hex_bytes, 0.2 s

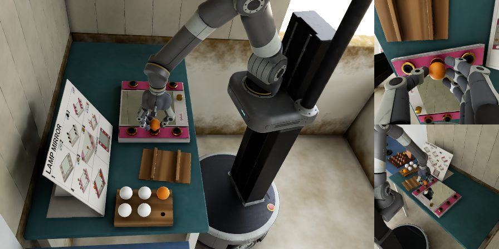R -22 989 915, 0 100 0, -99 0 13, 40, tips 0 -30 176, 30 27 178, 0 33 179, -30 27 178. Base. Camera 1923, 8 73 68, 99 -11 0

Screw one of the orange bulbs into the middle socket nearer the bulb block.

809805803801804DA7D5A80080080080080C80280080080080080C802800800800
